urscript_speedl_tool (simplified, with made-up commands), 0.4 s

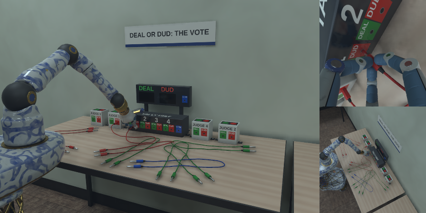R -163 440 1498, 24 73 64, -38 67 -63, 6, tips 0 -8 142, 11 5 144, -12 5 144. Base. Camera 489, 0 21 98, 100 2 0

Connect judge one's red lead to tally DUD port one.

speedl(in_tool([-0.003, -0.009, 0.006, -0.02, 0.33, -0.30]), a=5)
rq_move(255)
set_thumb([0.000, -0.003, 0.002])
set_index([-0.002, 0.003, -0.003])
set_middle([0.000, 0.000, 0.000])
set_base([0.000, 0.000, 0.000])
